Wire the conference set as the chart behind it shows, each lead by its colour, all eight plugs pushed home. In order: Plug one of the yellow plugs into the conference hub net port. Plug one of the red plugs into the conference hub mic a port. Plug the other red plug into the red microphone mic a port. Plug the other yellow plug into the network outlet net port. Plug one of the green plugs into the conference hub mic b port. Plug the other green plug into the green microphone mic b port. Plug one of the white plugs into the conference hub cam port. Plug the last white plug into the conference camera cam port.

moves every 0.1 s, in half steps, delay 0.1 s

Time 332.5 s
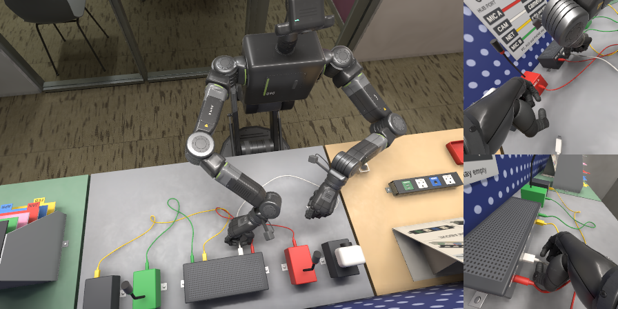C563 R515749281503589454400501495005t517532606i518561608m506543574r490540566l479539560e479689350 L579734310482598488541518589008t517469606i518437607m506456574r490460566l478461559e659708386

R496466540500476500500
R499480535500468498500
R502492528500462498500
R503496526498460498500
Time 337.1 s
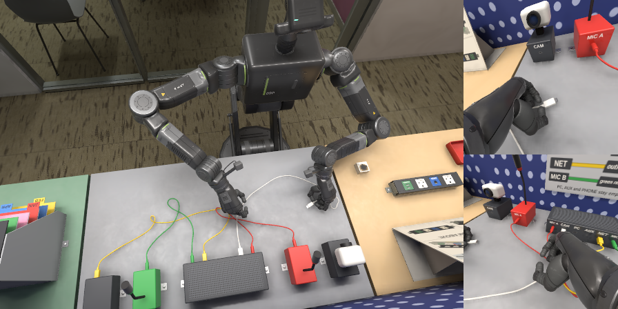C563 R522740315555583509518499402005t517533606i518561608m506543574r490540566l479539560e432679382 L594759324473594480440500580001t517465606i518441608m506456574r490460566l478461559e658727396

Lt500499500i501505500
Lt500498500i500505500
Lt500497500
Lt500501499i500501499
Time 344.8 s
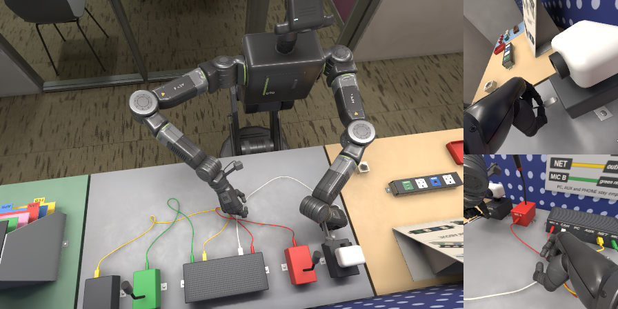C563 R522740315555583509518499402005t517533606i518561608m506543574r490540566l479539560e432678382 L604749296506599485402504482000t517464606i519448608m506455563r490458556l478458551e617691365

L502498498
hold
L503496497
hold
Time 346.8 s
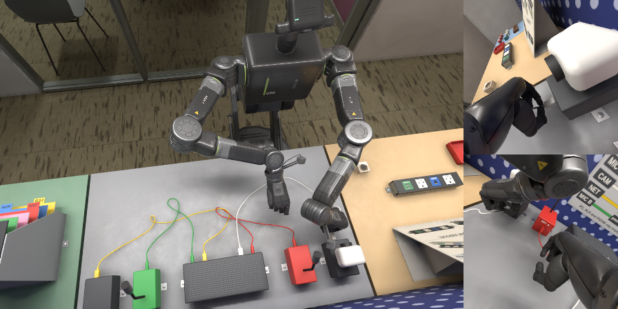C563 R557742317517598491515489402005t517533606i518561608m506543574r490540566l479539560e470674353 L604749295506599485402503482000t517463606i519448608m506455563r490458556l478458551e614691365

hold
L502496500
L502496498
hold
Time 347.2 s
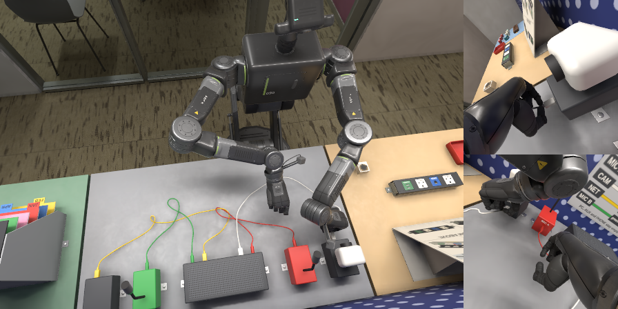C563 R557742317517598491515489402005t517533606i518561608m506543574r490540566l479539560e470674353 L604749295506599485402503482000t517463606i519448608m506455563r490458556l478458551e614691365

L503496495
hold
hold
L503498495
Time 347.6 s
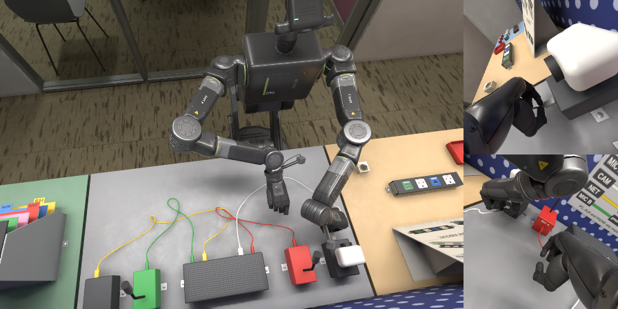C563 R557742317517598491515489402005t517533606i518561608m506543574r490540566l479539560e470674353 L604749294506599486402503482000t516463606i519447608m506455563r490458556l478458551e613691365

hold
hold
hold
hold
L503498495
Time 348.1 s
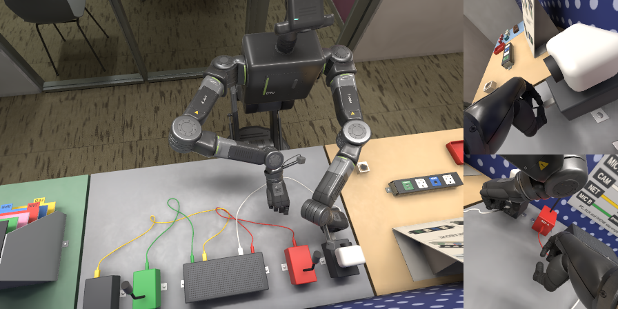C563 R557742317517598491515489402005t517533606i518561608m507543574r490540566l479539560e470674353 L604749294506599486402503482000t516463606i519447609m506455563r490458556l478458551e613691365

L505498493
L504496491
L504496491
hold
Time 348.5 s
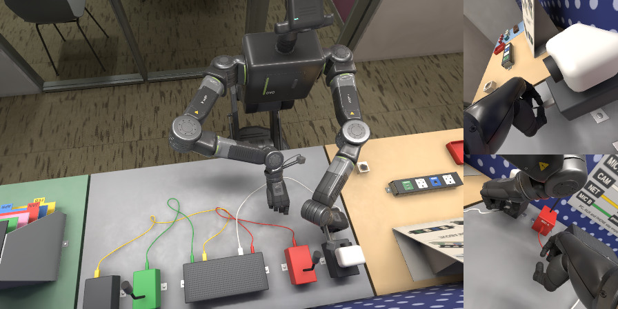C563 R557742317517598491515489402005t517533606i518561608m506543574r490540566l479539560e470674353 L604749294506599486402503482000t516463606i519447609m506455563r490458556l478458551e612691365

L504498489
hold
hold
hold
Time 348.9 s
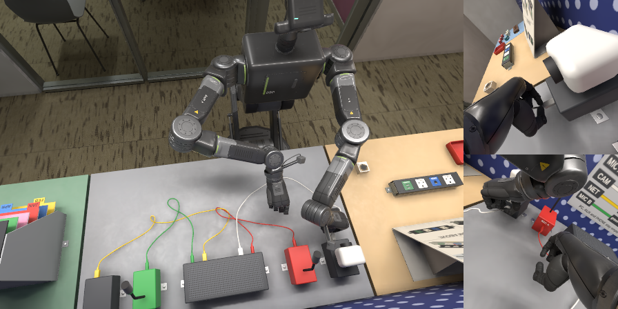C563 R557742317517598491515489402005t517533606i518561608m507543574r490540566l479539560e470674353 L604749294506599486402503481000t516463606i519447608m506455563r490458556l478458551e612691365

hold
L503500487
L503500485
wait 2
L505500485
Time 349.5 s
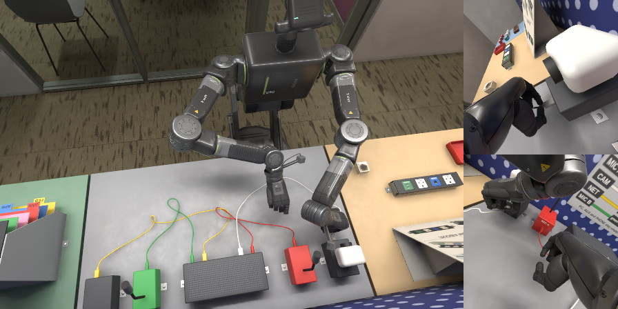C563 R557742317517598491515488402005t517533606i518561608m506543574r490540566l479539560e470674353 L604749294506599486402504481000t516463606i519447608m506455563r490458556l478458551e611691365

hold
hold
L503500485
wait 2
L503502483
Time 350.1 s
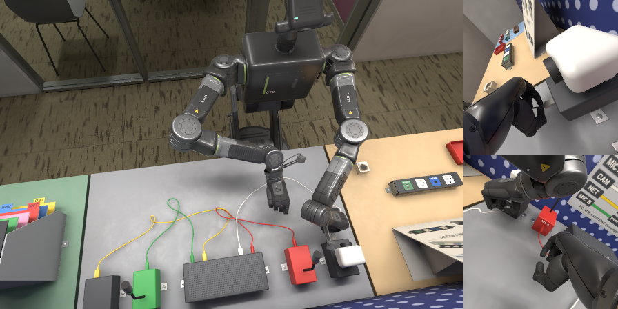C563 R557742317517598491515488402005t517533606i518561608m506543574r490540566l479539560e470674353 L604749294506599486402504481000t516463606i519447608m506455563r490458556l478458551e611691365

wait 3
L503502483
hold
hold
L503504483
hold
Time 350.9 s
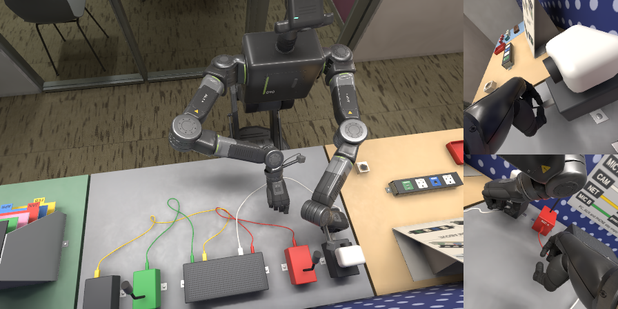C563 R557741317517598491515488402005t517533606i518561608m506543574r490540566l479539560e470674353 L604749294506599486402504481000t516463606i519447608m506455563r490458556l478458551e611691365

hold
hold
L503504483
hold
hold
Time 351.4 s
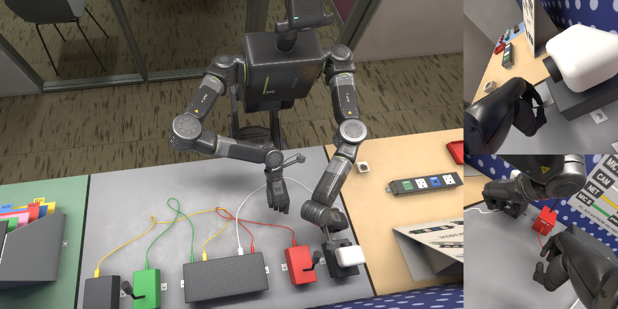C563 R557741317517598491515488402005t517533606i518561608m506543574r490540566l479539560e470674353 L604749294507599485402504481000t516463606i519446608m506455563r490458556l478458551e610692365

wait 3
L502504481
hold
hold
Lt502493497i502509495r500499500
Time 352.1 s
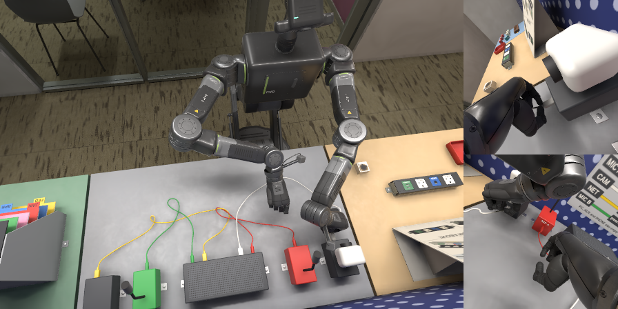C563 R557741318517598491515488402005t517533606i518561608m506543574r490540566l479539560e470674353 L604749294507599485402504481000t516463606i519446608m506455563r490458556l478458551e610692365

Lt501497499i501506498m500500501
L501500485t501500500i501504499m500500503r500500502l500501501
Lm500501504r500501503l501501503
Lm500501504r500501504l501501503
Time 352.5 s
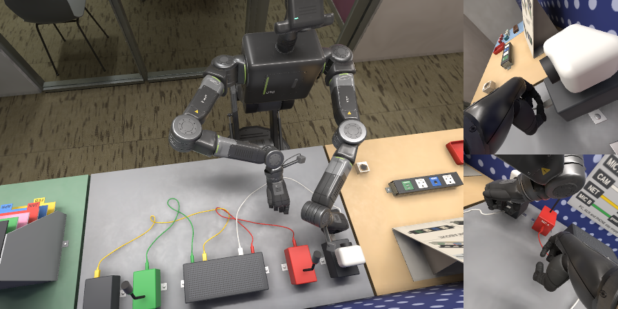C563 R557742317517598491515488402005t517533606i518561608m506543574r490540566l479539560e470674353 L604749293506599485402503481000t517459605i519448607m506455563r490457557l478458551e610692365

Lm500501503r500501503l501501503
Lm500500502
Lt500500501i500503499
L501500487
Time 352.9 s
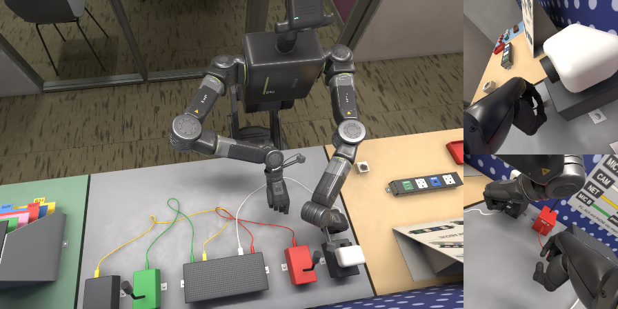C563 R557742317517598491515488402005t517533606i518561608m506543574r490540566l479539560e470674353 L604750293506599486402503481000t518460605i519448608m506456568r490459561l479460555e609692365

L502500491
L503500495t500499499i501505498
L502500500m500500501
L502500502
L501498506
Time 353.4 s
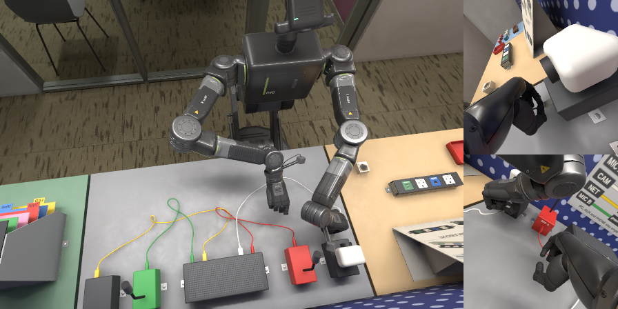C563 R557742317517598491515489402005t517533606i518561608m506543574r490540566l479539560e470674353 L604749293506599485402503482000t517460605i519448608m506456568r490459561l479460555e611691365

hold
Lr500500501
R501496504 L499498504t501498499
hold
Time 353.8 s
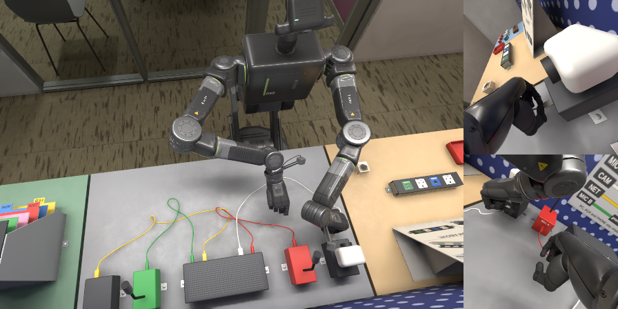C563 R557742316517598491515489402005t517533606i518561608m506543574r490540566l479539560e470674353 L604749293506599485402503482000t517461605i519449607m506456569r490459561l479460555e613691365

hold
hold
Lt500501500i500500499m500500502r500501501l500500501
Lt500506502i499492500m500501503r500500502l500500502
Lt500508502i498488501m500500505l500500503
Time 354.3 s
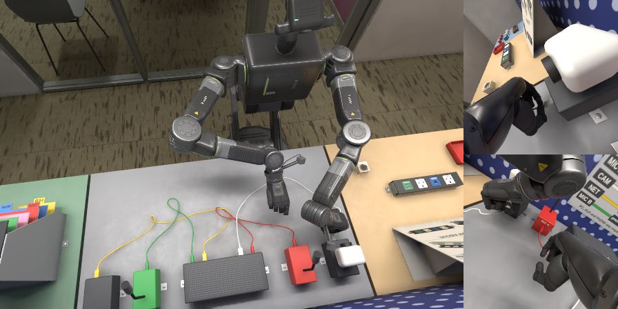C563 R557742317517598491515489402005t517533606i518561608m506543574r490540566l479539560e470674353 L604749293506599485402503482000t518461605i519449607m506457570r490459562l479460556e613691365

Lt500508502i498489501m500500502r500500502l500500502
Lt500504500m500500502r500500502l500500502
Lm500500501
Lr500501501l500501501
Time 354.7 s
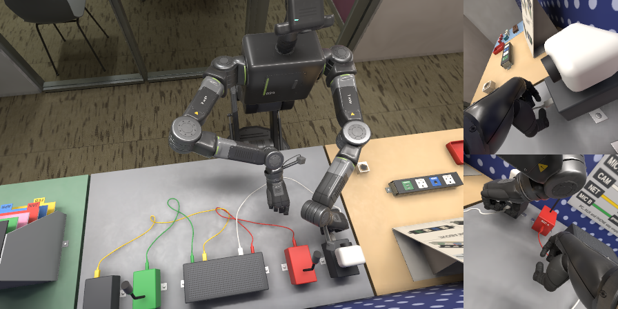C563 R557742317517598491515489402005t517533606i518561608m506543574r490540566l479539560e470674353 L604750294506599485402503482008t518469607i518437608m506457574r490459565l478460559e613691365

L501496504r500501501
L501490506
L500480508
L499462515
L501448522500502500500
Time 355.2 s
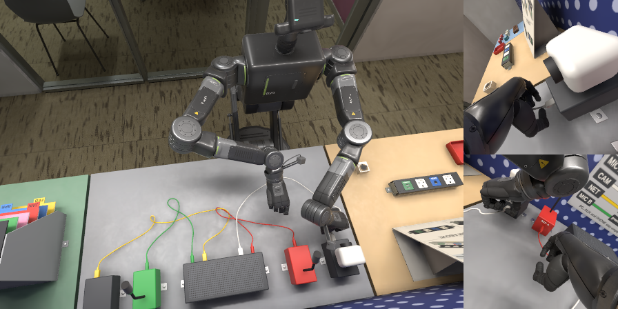C563 R557742317517598491515489402005t517533606i518561608m506543574r490540566l479539560e470674353 L604749294506599485402503482008t518469606i518436608m506457574r490460566l478461559e614690365

L513440534498514500500
L530446545497526503500e604450517
L543454550497536503500e619442530
L548460553497540503500e610436538
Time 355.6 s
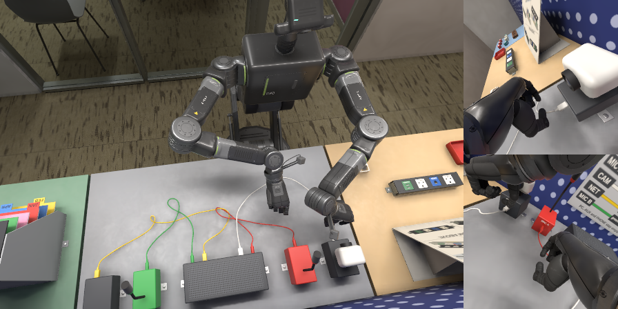C563 R557742317517598491515489402005t517533606i518561608m506543574r490540566l479539560e470674353 L606738300504598483401503490008t518469606i518436608m506457574r490460566l478461559e627683366

L548464553498542502500e606446547
L546464554497540503500
L546464552497540503500
L548462551497542503500
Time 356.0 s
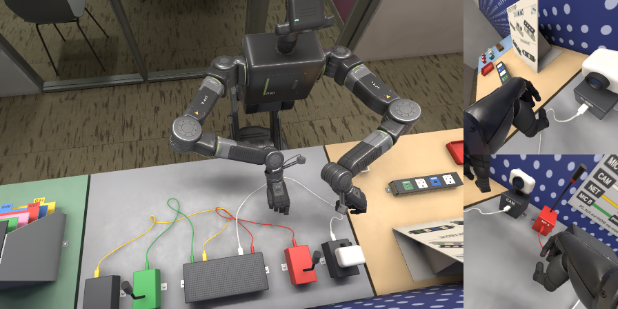C563 R557742317517598491515489402005t517533606i518561608m506543574r490540566l479539560e469674353 L615731309498598480402501517008t518469606i518436608m506457574r490460566l478461559e649673375

L545462550497542503500
L546464552497540503500
L545462550497540503500
L545464550497540503500e576510590
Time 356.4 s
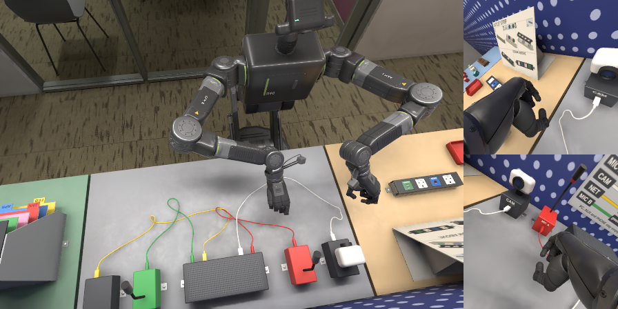C563 R557742317517598491515489402005t517533606i518561608m506543574r490540566l479539560e469674353 L624724319490597479410501544008t518469606i518436608m506457574r490460566l478461559e667669390

L540468543497534503500
L532476534498526502500
L516486519498516500500
hold
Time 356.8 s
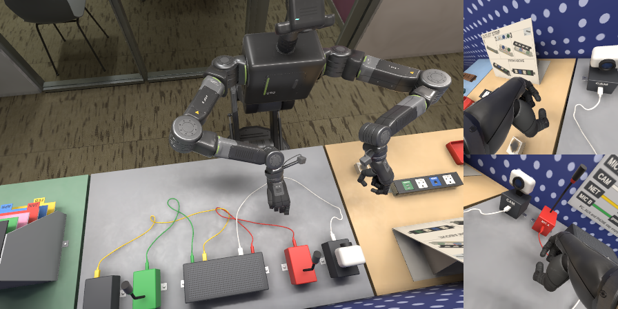C563 R558742317517598491515489402005t517533606i518561608m507543574r490540566l479539560e470674353 L631718327484597480423500564008t518469606i518436608m506457574r490460566l478461559e679670406

hold
hold
hold
hold
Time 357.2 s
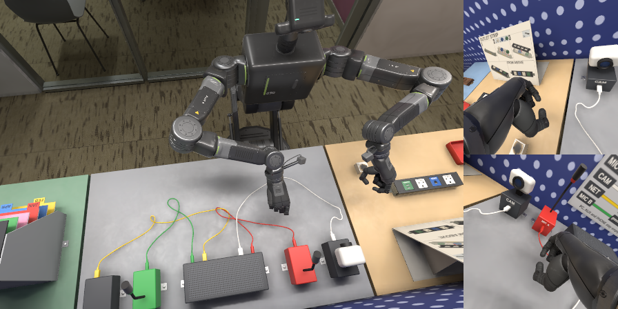C563 R557742317517598491515489402005t517533606i518561608m506543574r490540566l479539560e470674353 L632717328483597480425501566008t518469606i518436608m506457574r490460566l478461559e680670408

L498496502
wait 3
R481484514
R463468530
R443450547
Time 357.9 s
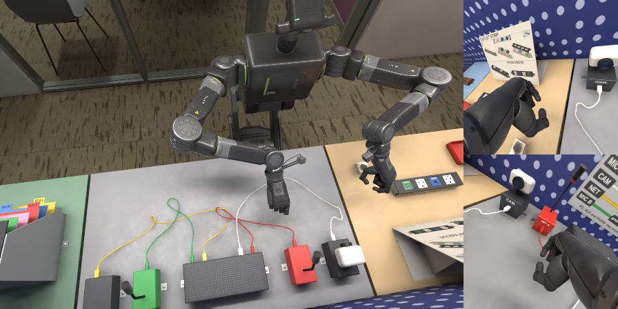C563 R557741317517598491515489402005t517533606i518561608m506543574r490540566l479539560e469673354 L632717328483597480425501566008t518469606i518436608m506457574r490460566l478461559e680670408

R432440557 L497496503
R425436563
R427436562
R436444555
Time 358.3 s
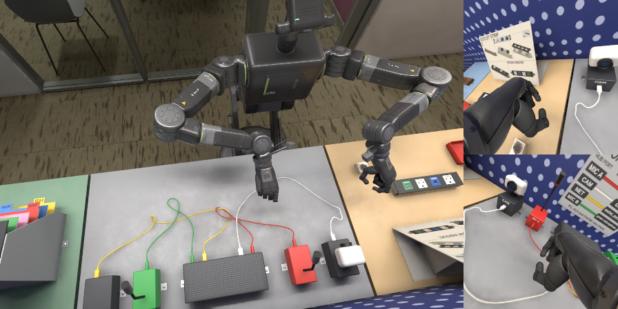C563 R544731327517598491515488402005t517533606i518561608m506543574r490540566l479539560e455668362 L632717328483597480425501566008t518469606i518436608m506457574r490460566l478461559e680670408

R450456543
R470474525
hold
R498496502
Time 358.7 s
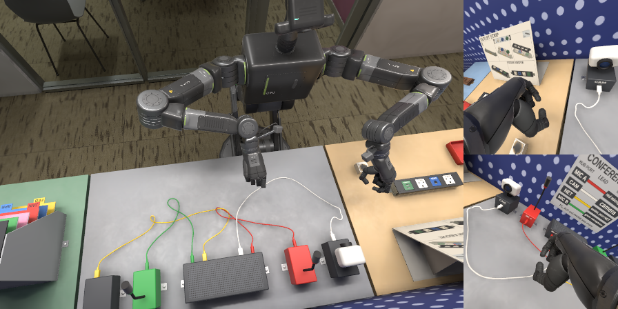C563 R534722336517598491515488402005t517533606i518561608m506543574r490540566l479539560e444666371 L632717328483597480425501566008t518469606i518436608m506457574r490460566l478461559e680670407

hold
hold
hold
hold
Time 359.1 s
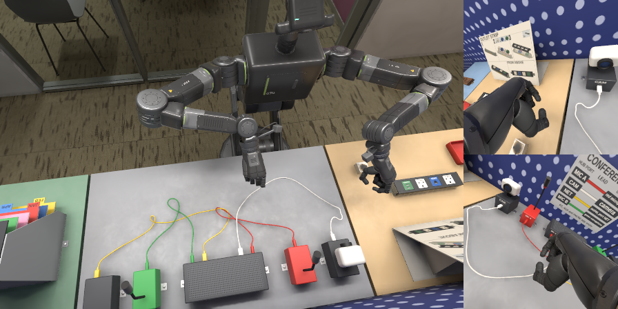C563 R534722336517598491515489402005t517533606i518561608m506543574r490540566l479539560e444666372 L632717328483597480425501566008t518469606i518436608m506457574r490460566l478461559e680670407

R498498502
hold
hold
hold
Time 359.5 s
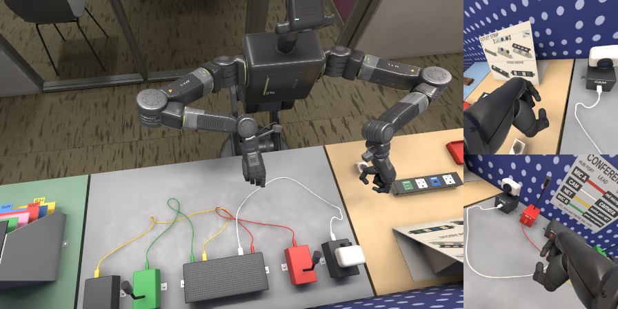C563 R534722336517598491515489402005t517533606i518561608m506543574r490540566l479539560e443666372 L632717328483597480425501566008t518469606i518436608m506457574r490460566l478461559e680670407

hold
hold
hold
hold
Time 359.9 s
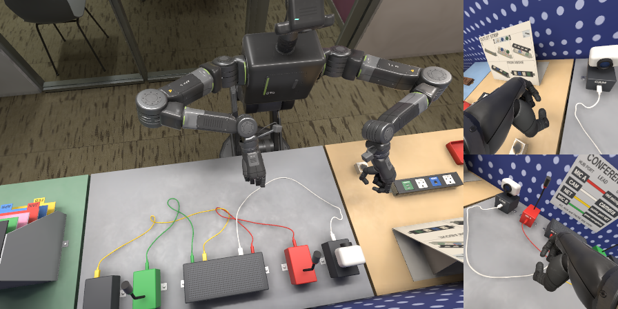C563 R534722336517598491515489402005t517533606i518561608m506543574r490540566l479539560e443666372 L632717328483597480425501566008t518469606i518436608m506457574r490460566l478461559e680670407

done
